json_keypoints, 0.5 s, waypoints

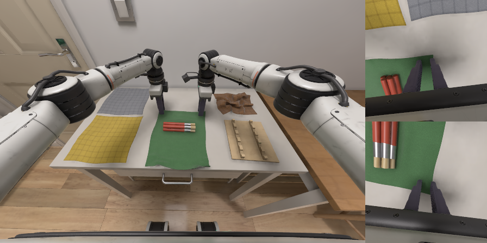R 615 -93 818, 0 0 -100, 100 -2 0, 22. L 626 111 819, 0 -1 -100, 100 -1 0, 22. Base. Head 0 48. Camera 149 0 1259, 67 0 -74, 0 -100 0
{"right": {"points": [614.7, -93.5, 938.2, 593.4, -92.5, 818.2, 635.9, -93.4, 818.2]}, "left": {"points": [625.5, 112.0, 938.9, 646.7, 110.7, 819.0, 604.8, 111.3, 818.9]}, "base": [0.0, 0.0, 0.000], "head": [0.002, 0.839]}

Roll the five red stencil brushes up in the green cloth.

{"right": {"points": [614.5, -93.5, 934.3, 593.3, -92.5, 814.3, 635.8, -93.4, 814.3]}, "left": {"points": [625.5, 112.0, 934.3, 646.9, 110.8, 814.4, 605.0, 111.4, 814.3]}}
